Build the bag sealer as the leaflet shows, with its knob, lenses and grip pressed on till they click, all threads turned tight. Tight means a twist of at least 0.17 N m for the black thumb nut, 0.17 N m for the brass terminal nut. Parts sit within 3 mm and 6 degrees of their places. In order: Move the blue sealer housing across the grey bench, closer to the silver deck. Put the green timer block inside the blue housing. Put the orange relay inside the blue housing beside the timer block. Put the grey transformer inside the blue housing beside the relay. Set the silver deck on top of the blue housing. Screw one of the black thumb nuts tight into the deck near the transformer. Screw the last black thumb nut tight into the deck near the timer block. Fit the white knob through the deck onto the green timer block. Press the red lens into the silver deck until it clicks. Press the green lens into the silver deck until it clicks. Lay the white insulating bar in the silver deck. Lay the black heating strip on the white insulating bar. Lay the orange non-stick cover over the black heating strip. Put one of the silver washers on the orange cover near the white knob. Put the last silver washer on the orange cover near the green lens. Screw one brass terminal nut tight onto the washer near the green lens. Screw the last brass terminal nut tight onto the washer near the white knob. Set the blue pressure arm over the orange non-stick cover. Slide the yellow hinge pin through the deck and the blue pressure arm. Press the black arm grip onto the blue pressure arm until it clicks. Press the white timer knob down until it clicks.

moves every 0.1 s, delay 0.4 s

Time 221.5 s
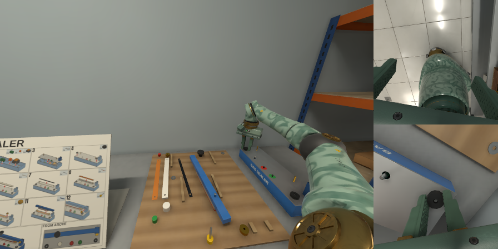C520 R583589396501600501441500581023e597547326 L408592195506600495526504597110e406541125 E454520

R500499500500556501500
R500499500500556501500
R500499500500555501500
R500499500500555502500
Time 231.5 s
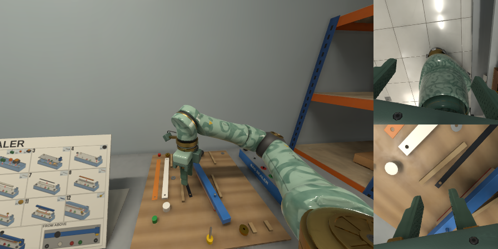C520 R499584335501600501532498595038e567552341 L408593195506600495526504596110e406541125 E454520

R483517487500493500500
R492519494
R498512498
hold
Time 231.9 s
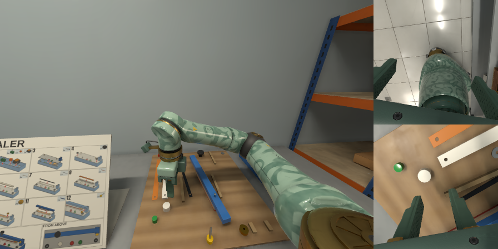C520 R488588326501600501510499600038e553554343 L408593195506600495526504596110e406541126 E454520

hold
hold
R500508500
R499516500
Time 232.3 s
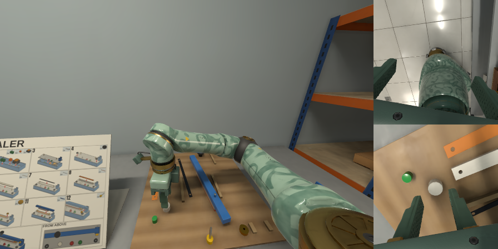C520 R485593325501600501508499600038e551557343 L408593195506600495526504596110e406541125 E454520

R499519500
R500518500
R501514500
R500509500
R500504500
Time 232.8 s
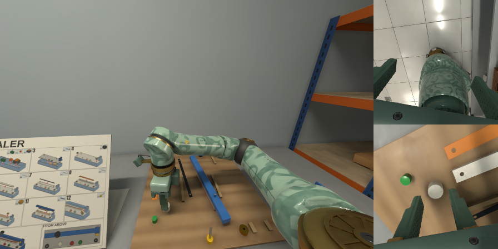C520 R485598325501600501508499600038e552560343 L408593195506600495526504596110e406541125 E454520

hold
hold
R500500500500500500462
hold
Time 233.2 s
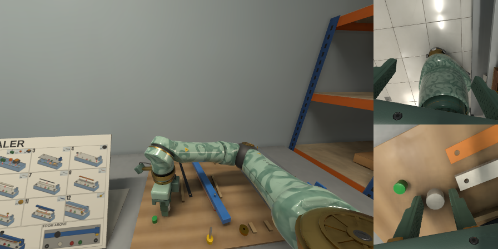C520 R485603325501600501508499600038e552563342 L408593195506600495526504597110e406541125 E454520

hold
hold
R501498499
R501493499
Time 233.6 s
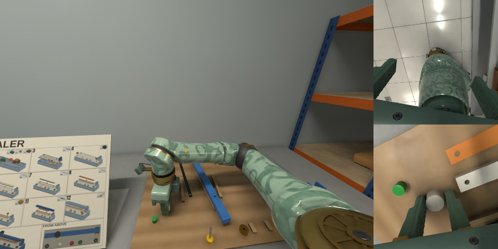C520 R485603325501600501508499600024e552563342 L408593195506600495526504597110e406541125 E454520

R500485500
R500475500
R500467499
R501463499
R501464499
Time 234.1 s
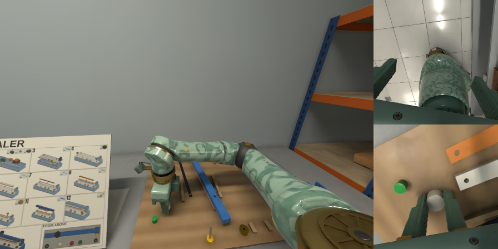C520 R485600325501600501508499600023e552561342 L408593195506600495526504596110e406541125 E454520

R500471499
R500480499
R500490499
hold
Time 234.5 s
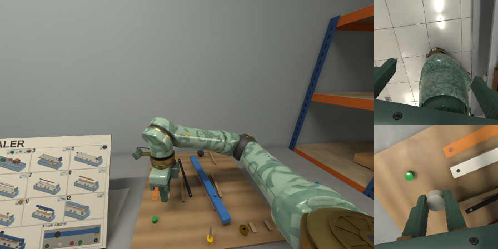C520 R485585325501600501508499600023e550553344 L408593195506600495526504596110e406541125 E454520

R501499500
hold
R501498501
R503490504
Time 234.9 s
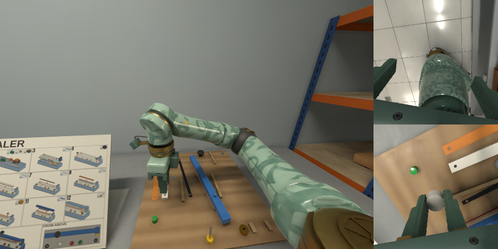C520 R485580324501600501508499600023e549549344 L408593195506600495526504596110e406541125 E454520

R507482510
R517485523500500501500
R526493536
R530498544
R530499545
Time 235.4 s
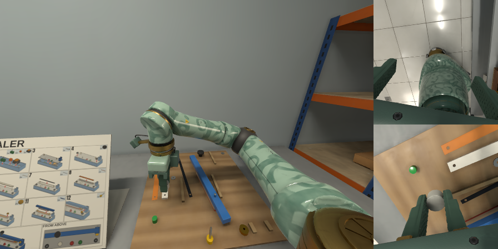C520 R486577326501600501508499600023e551546344 L408593195506600495526504596110e406541125 E454520

R530499544501501499500
R531499544
R531499545501501500500
R531499546
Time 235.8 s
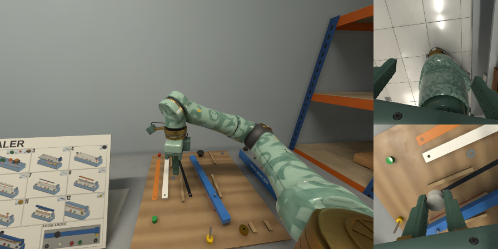C520 R497574342500600500508500600023e565544341 L408593195506600495526503597110e406541125 E454520

R531499545
R531499544
R534499542501501500500
R538499538
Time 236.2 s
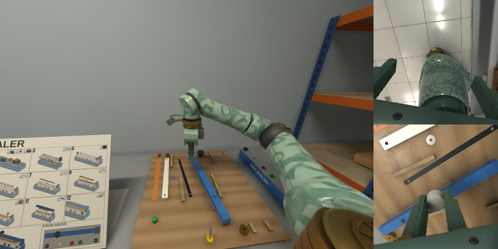C520 R510574361500600500509500600023e575543339 L408593195506600495526503597110e406541125 E454520

R544499528501501499500
R549499518501501499500
R552499507
R553499498
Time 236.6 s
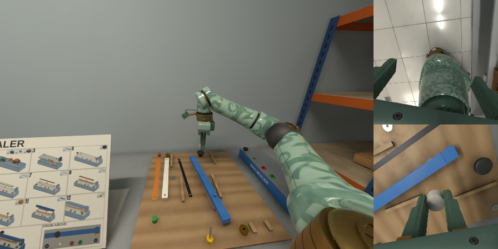C520 R525574379500600500510500599023e579542337 L408593195506600495526503597110e406541125 E454520

R553500492500501499500
R554500490
R553500490500501500500
R552502490
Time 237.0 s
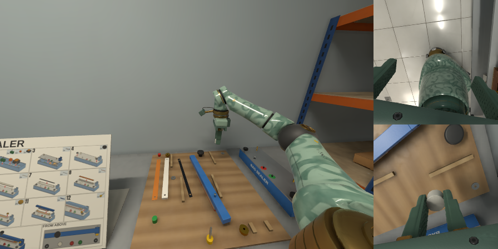C520 R546574385500600501511499599023e590543331 L408593195506600495526503597110e406541125 E454520

R545512492500501500500
R536522494e519505478
R521525497e513501485
R507522498e507500492
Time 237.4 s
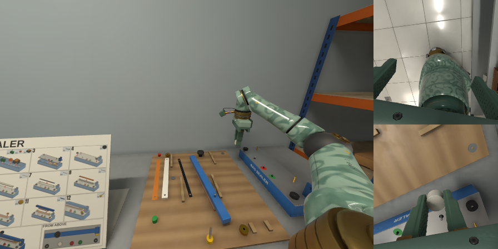C520 R569574381500600501512499599023e602546321 L408593195506600495526503597110e406541125 E454520

R501513499e503500496
R500504500
hold
hold
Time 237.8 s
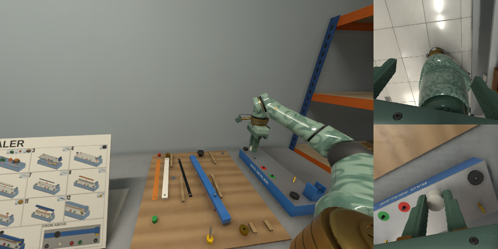C520 R582583378500600501513499599023e608547314 L408592195506600495526503597110e406541125 E454520

R504501499
R508503498
R509503498
R508503499
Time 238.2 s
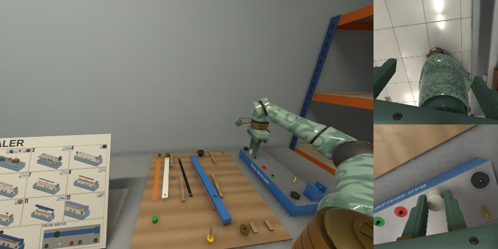C520 R582584378500600501513499599023e609547313 L408592195506600495526503597110e406541125 E454520

R505504499
R502505499
R500505500
R500505500
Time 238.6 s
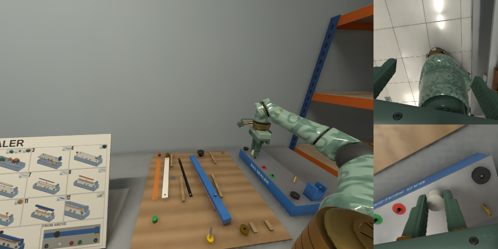C520 R585586378500600501513499599023e610547312 L408592195506600495526504597110e406541125 E454520

R500505500
R500506500
R500507500
hold
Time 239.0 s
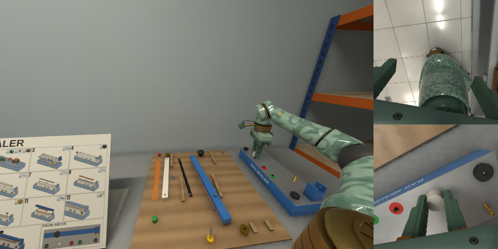C520 R586588378500600501513499599023e610548311 L408592195506600495526504597110e406541125 E454520

hold
R500502500
R500497500
R499494500
R496491499
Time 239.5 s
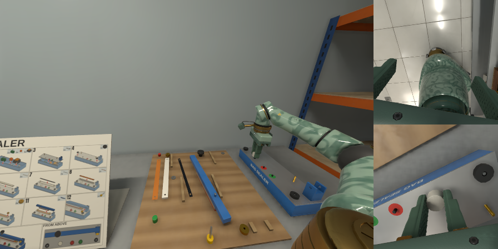C520 R586588378500600501513499599023e611548312 L408592195506600495526503597110e406541126 E454520

R493493500
R491498501
hold
hold
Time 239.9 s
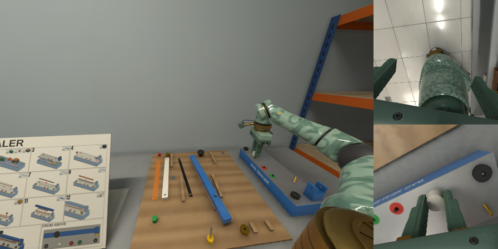C520 R585586378500600501513499599023e610547312 L408592195506600495526503597110e406541125 E454520

R500499499
hold
hold
hold
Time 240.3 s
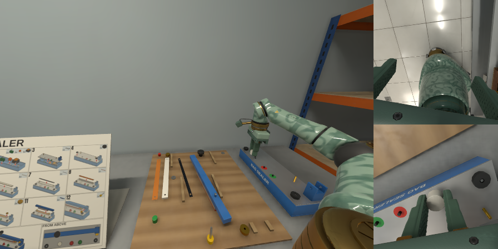C520 R582585378500600501513499599023e609547313 L408592195506600495526504597110e406541125 E454520

R507502499
R512504498
R509504498
R503505499
R500505500
R500505500
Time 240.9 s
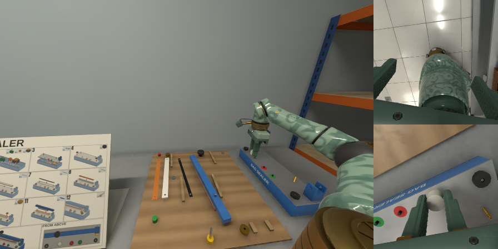C520 R584586378500600501513499599023e610547312 L408592195506600495526504596110e406541125 E454520

R501505500
R501507500
hold
hold
